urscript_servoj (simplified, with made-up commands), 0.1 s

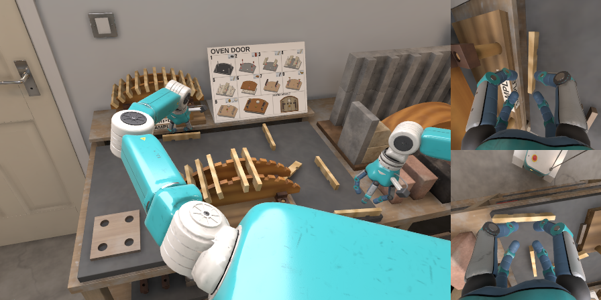R joints 96 43 -89 94 105 -71 0, 467 -94 902, -5 11 -99, 39 92 9, 37, tips 0 -25 123, 25 0 123, 0 25 123, -25 0 123. L joints 75 70 -79 58 -96 56 -99, 633 572 896, 42 21 -88, -24 -91 -33, 41, tips 0 27 123, 27 0 123, 0 -27 123, -27 0 123. Torso joints 389. Base. Camera -212 160 1551, 74 20 -64, 28 -96 3
right: servoj([1.6807, 0.7450, -1.5534, 1.6355, 1.8308, -1.2456, -0.0019])
right: rq_move(181)
right: set_thumb([0.000, -0.025, 0.123])
right: set_index([0.025, 0.000, 0.123])
right: set_middle([0.000, 0.025, 0.123])
right: set_ring([-0.025, 0.000, 0.123])
left: servoj([1.3032, 1.2169, -1.3858, 1.0135, -1.6796, 0.9786, -1.7317])
left: rq_move(172)
left: set_thumb([0.000, 0.027, 0.123])
left: set_index([0.027, 0.000, 0.123])
left: set_middle([0.000, -0.027, 0.123])
left: set_ring([-0.027, 0.000, 0.123])
set_torso([0.389])
set_base([0.000, 0.000, 0.0000])

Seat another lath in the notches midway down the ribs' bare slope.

right: servoj([1.6741, 0.7402, -1.5566, 1.6374, 1.8227, -1.2386, 0.0033])
right: set_index([0.025, 0.000, 0.124])
right: set_ring([-0.025, 0.000, 0.124])
left: set_index([0.028, 0.000, 0.123])
left: set_middle([0.000, -0.028, 0.123])
